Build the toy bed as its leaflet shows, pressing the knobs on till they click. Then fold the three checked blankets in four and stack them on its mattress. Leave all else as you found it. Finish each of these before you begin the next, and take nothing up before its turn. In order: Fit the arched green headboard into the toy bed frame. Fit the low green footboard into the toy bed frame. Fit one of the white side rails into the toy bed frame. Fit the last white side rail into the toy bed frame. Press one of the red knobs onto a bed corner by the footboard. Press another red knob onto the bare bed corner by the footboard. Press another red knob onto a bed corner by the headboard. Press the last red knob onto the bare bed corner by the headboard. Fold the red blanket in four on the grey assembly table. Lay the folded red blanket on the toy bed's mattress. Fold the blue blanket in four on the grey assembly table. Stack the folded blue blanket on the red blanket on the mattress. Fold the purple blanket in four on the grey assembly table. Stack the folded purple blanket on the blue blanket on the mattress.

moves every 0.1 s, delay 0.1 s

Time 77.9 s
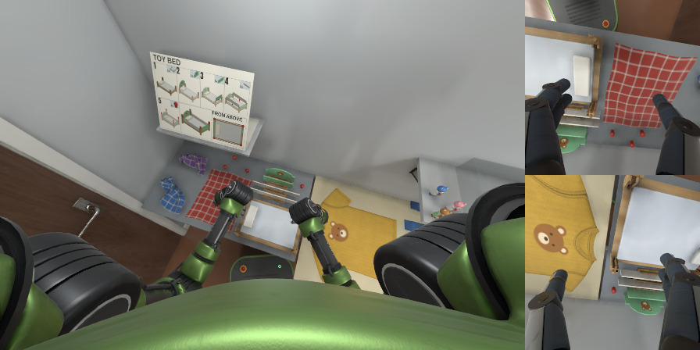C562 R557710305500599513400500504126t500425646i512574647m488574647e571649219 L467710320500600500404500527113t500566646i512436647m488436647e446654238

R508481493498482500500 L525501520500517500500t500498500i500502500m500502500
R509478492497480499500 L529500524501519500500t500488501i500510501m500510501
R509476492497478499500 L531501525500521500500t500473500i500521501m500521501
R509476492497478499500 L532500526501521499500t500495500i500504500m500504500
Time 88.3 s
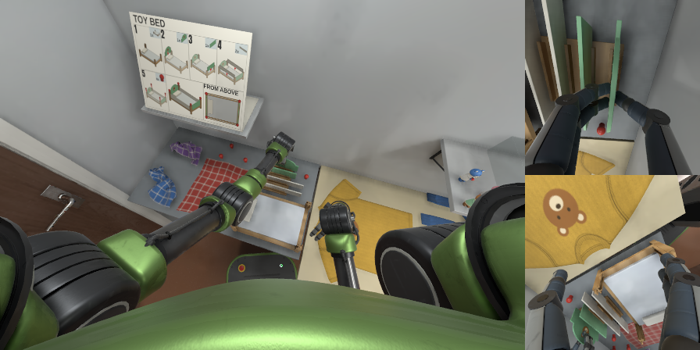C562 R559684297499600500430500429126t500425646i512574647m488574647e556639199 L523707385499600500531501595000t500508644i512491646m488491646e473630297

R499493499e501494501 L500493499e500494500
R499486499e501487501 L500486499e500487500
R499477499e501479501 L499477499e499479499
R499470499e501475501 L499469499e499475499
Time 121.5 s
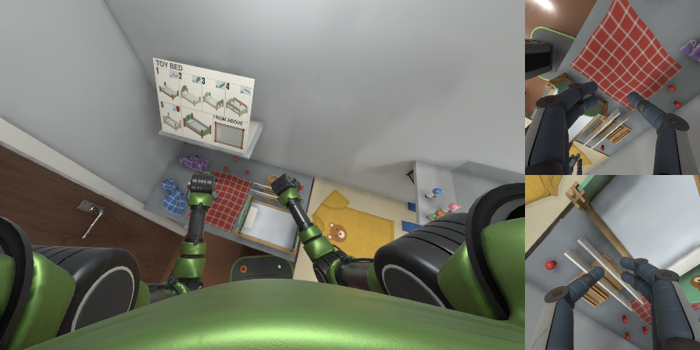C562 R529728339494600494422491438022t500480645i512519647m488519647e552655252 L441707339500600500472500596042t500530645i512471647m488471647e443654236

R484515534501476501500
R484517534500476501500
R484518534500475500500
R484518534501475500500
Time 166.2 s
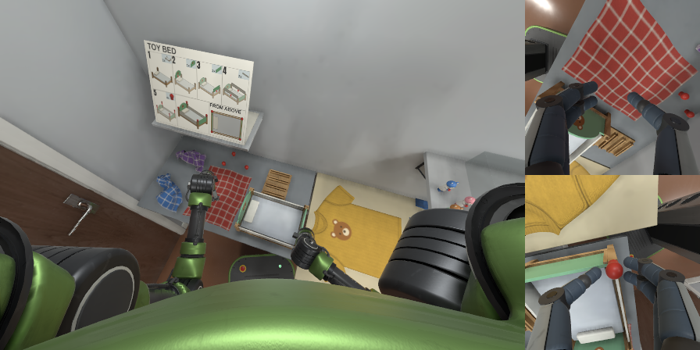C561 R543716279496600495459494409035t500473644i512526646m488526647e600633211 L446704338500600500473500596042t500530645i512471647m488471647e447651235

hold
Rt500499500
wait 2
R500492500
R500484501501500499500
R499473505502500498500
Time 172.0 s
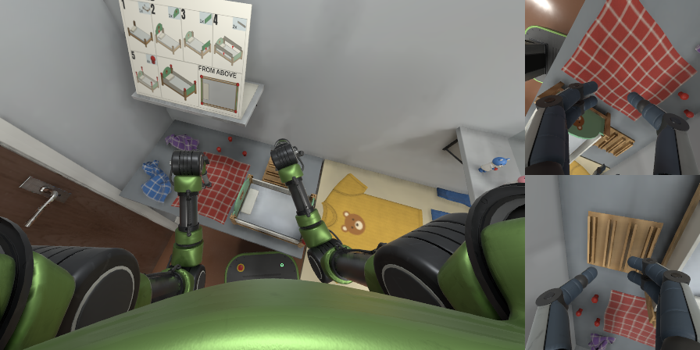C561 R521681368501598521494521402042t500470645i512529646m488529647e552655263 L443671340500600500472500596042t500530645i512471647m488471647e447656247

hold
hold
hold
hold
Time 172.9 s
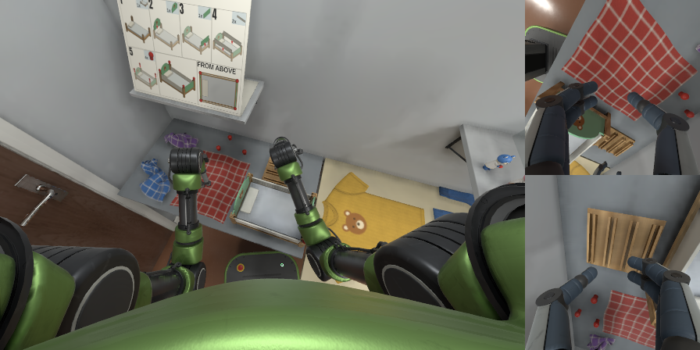C562 R517677366501598521494521402042t500470645i512529646m488529647e548650261 L441664337500600500473500596042t500530645i512471647m488471647e443651246

R471530520500497500500
R467528523500497500500
R464524524500497500500
R461517525
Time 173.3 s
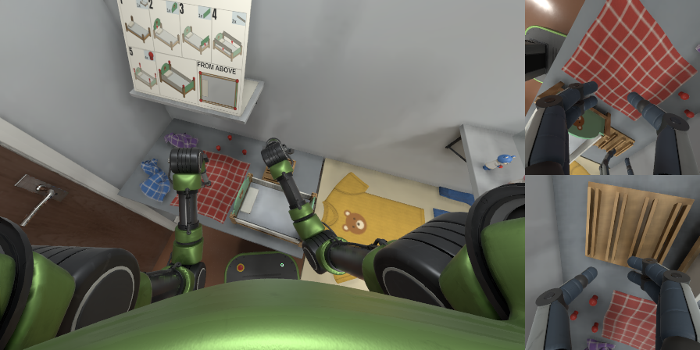C562 R509685372501598521497521402042t500470645i512529646m488529647e544649266 L441664337500600500473500596042t500530645i512471647m488471647e443651245

R459512526501498501500
R457507526501498501500
R456505526
R456503526500498500500
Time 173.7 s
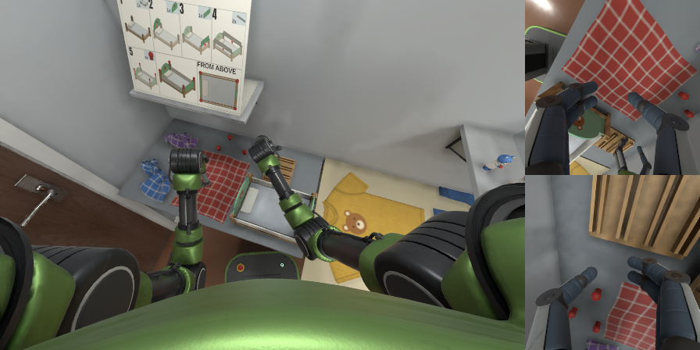C562 R497690380501598521499521402042t500470645i512529646m488529647e538645275 L441664337500600500473500596042t500530645i512471647m488471647e443651245

R457502526
R461501523500498500500
R466501520
R473501515
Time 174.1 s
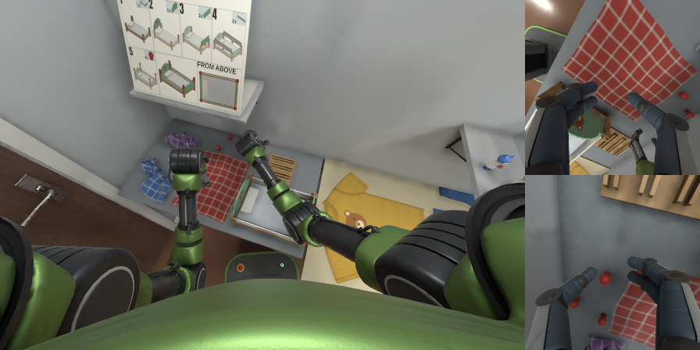C562 R484691388500598521500521402042t500470645i512529646m488529647e529639286 L441664337500600500473500596042t500530645i512471647m488471647e443651245

R480500512
R487500507
hold
hold
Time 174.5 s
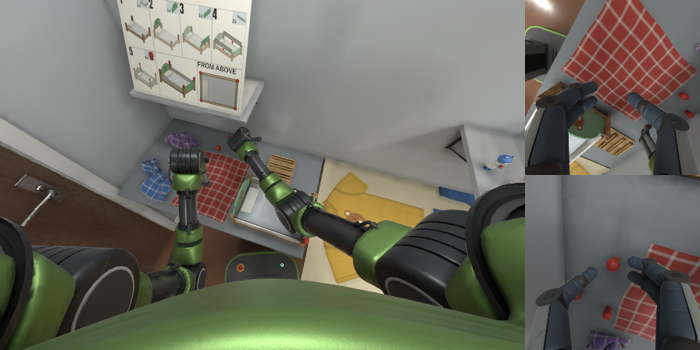C562 R476692392500598521501521402042t500470645i512529646m488529647e524635291 L441664337500600500473500596042t500530645i512471647m488471647e443651245

hold
hold
R500508501
R499517503
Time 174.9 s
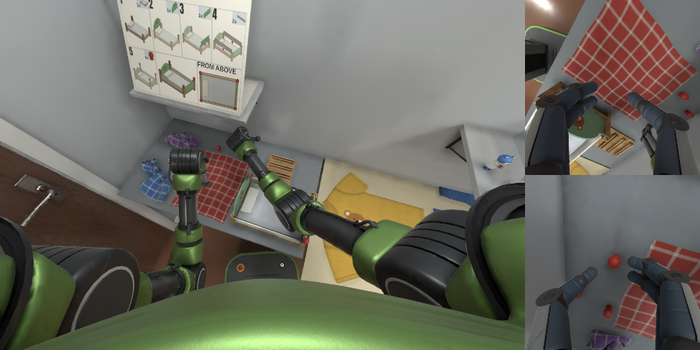C562 R475692393500598521501521402042t500470645i512529646m488529647e524634292 L441664337500600500473500596042t500530645i512471647m488471647e443651245

R499524504
R499524504
R499517503
hold
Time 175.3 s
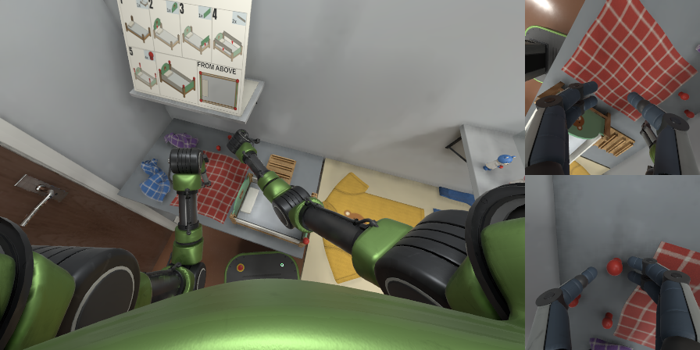C562 R475699394500598521501521402042t500470645i512529646m488529647e522632294 L441664337500600500473500596042t500530645i512471647m488471647e443651245

R500503500
hold
hold
R501499499
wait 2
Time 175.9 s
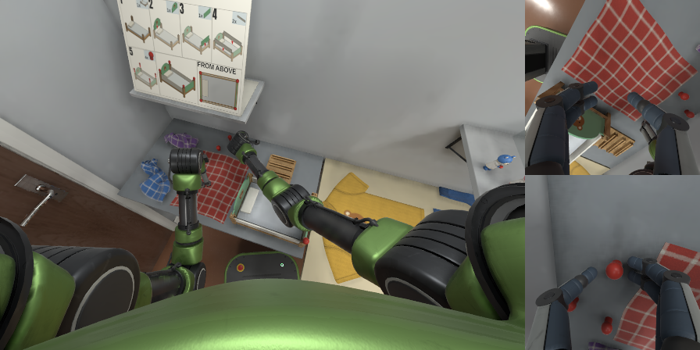C562 R475700395500598521501521402042t500470645i512529646m488529647e522632295 L441664337500600500473500596042t500530645i512471647m488471647e443651245

hold
R502498499
hold
hold
R501499499
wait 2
Rt500505500i500496500m500495500
hold
Ri500496500m500495500
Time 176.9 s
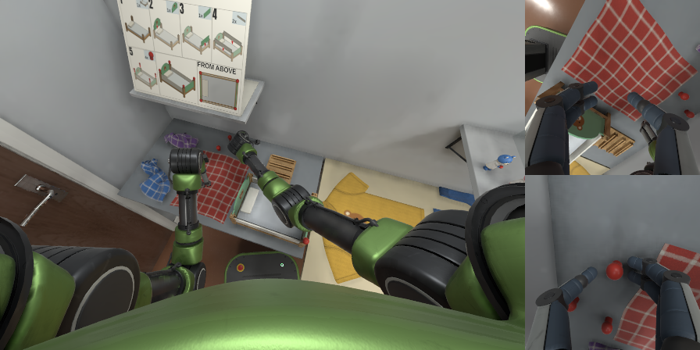C562 R475700394500598521501521402041t500470645i512529646m488528647e522632295 L441664337500600500473500596042t500530645i512471647m488471647e443651245

Rt500505500i500496500m500495500
Rt500505500i500496500m500495500
Ri500496500m500495500
Rt500505500i500496500m500495500
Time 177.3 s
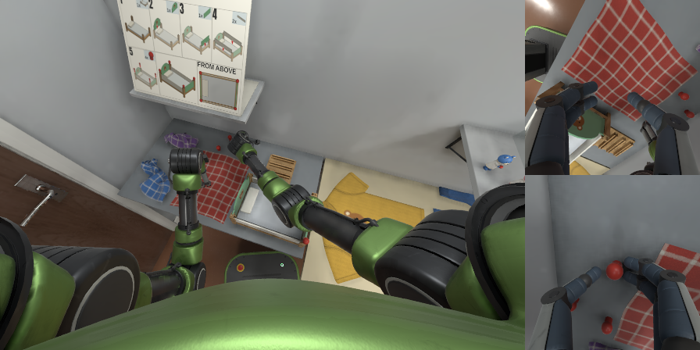C562 R475700394500598521501521402029t500477645i512524646m488522647e522632295 L441664337500600500473500596042t500530645i512471647m488471647e443651245

Rt500505500i500496500m500495500
Ri500496500m500495500
Rt500505500i500496500m500495500
Rt500499500i500496500m500500499
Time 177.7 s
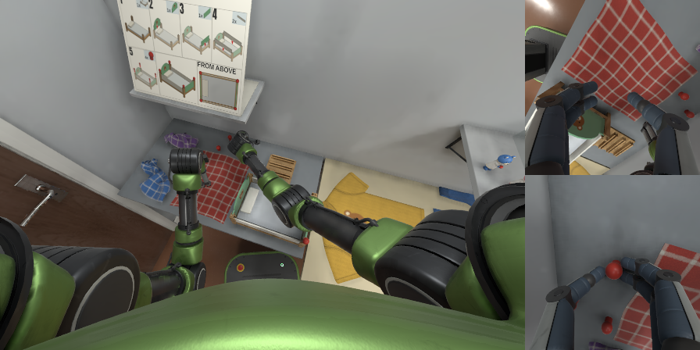C562 R475700395500598521501521402020t500482645i512519646m488517647e522632295 L441664337500600500473500596042t500530645i512471647m488471647e443651245

Ri500496501
Rt500508497i500495499m500493498
Rt500524489i500486494m500482493
Rt500530484i500480490m500476490
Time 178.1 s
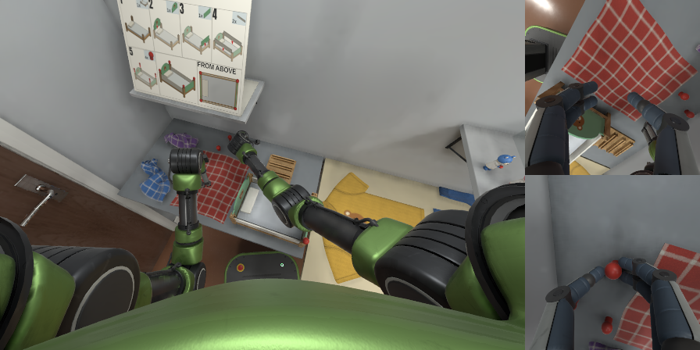C562 R475700395500598521501521402018t500481646i512517647m488517646e522632295 L441664337500600500473500596042t500530645i512471647m488471647e443651245

Rt500528485
Rt500525487
Ri500478490m500476489
Rt500525487m500475489
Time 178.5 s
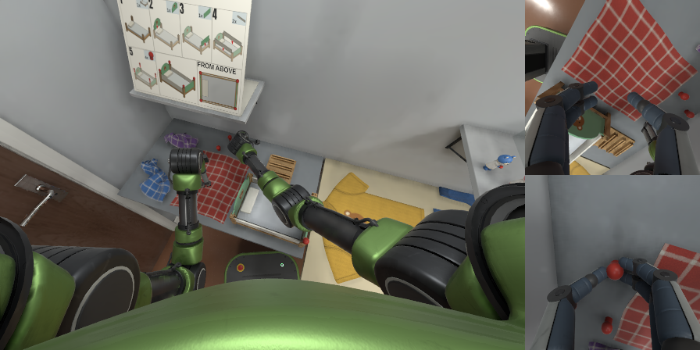C562 R475700394500598521501521402014t500485644i512517646m488516646e522632295 L441664337500600500473500596042t500530645i512471647m488471647e443651245

hold
Rt500526486i500477489m500474488
Rt500527486i500476489
Rt500528485i500476488m500473487
R501496498i500475488m500472487
R503490497t500529484i500474487m500471486
R507483493
R513477489t500530483i500473486m500470485
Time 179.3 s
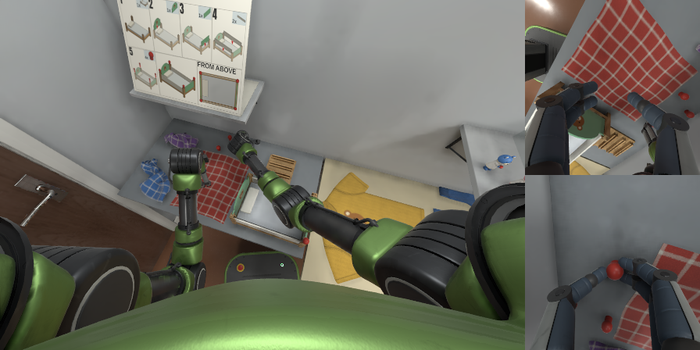C562 R475699394500598521501521402014t500485644i512517646m488516646e522632294 L441664337500600500473500596042t500530645i512471647m488471647e443651245

R522477483
R532480478500501500500t500531482i500472486m500469484
R540486473500502500500t500533480i500471484m500468483
R546489471
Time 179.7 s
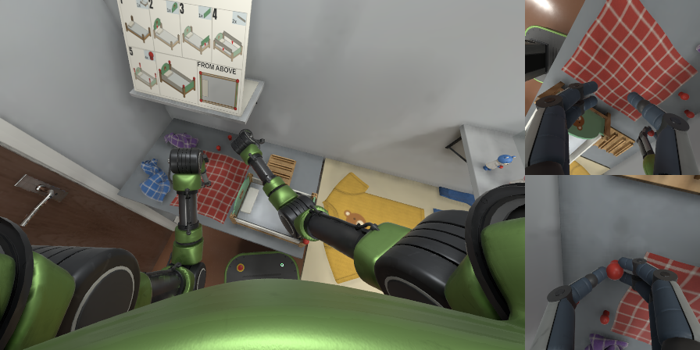C562 R482692389500598521501521402013t500485644i512516646m488515646e527637288 L441664337500600500473500596042t500530645i512471647m488471647e443651245

R547491470500502500500
R547492470500502500500
R547491470500503500500
R547491470500503500500
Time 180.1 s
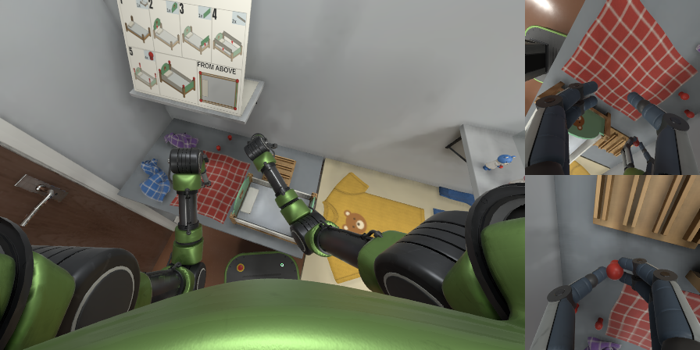C562 R496690381500598521499521402013t500486644i512516646m488515646e536644278 L441664337500600500473500596042t500530645i512471647m488471647e443651245

R546487470499505500500
R543481471499507500500
R541476472499509500500
R540473472499510500500
